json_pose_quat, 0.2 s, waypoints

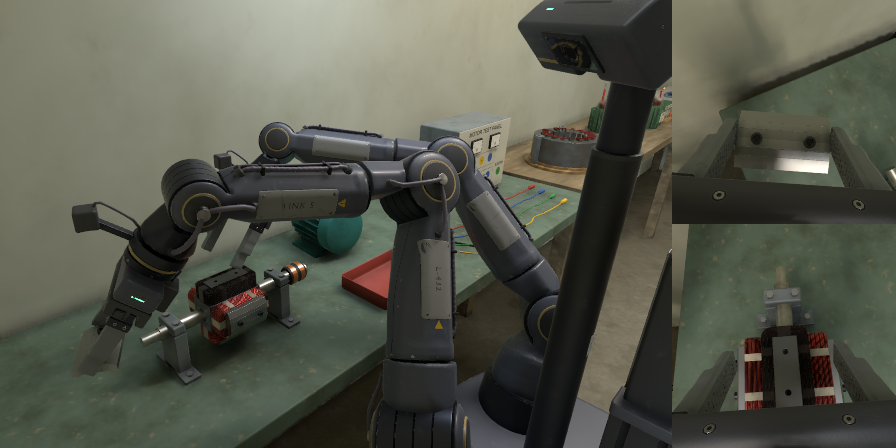R 510 203 193, 0 62 -79, 100 1 0, 85. L 364 470 224, 30 53 -80, 87 -49 1, 80. Base. Camera -183 600 599, 65 -64 -41, -70 -71 1
{"right": {"position": [0.510, 0.203, 0.193], "rotation": [0.231, -0.666, -0.671, -0.230], "gripper": 0.085}, "left": {"position": [0.364, 0.470, 0.224], "rotation": [0.159, -0.817, -0.480, -0.278], "gripper": 0.080}, "base": [0.000, 0.000, 0.000]}

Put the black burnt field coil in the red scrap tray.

{"right": {"position": [0.510, 0.202, 0.171]}, "left": {"position": [0.363, 0.470, 0.225], "rotation": [0.159, -0.816, -0.480, -0.278], "gripper": 0.070}}
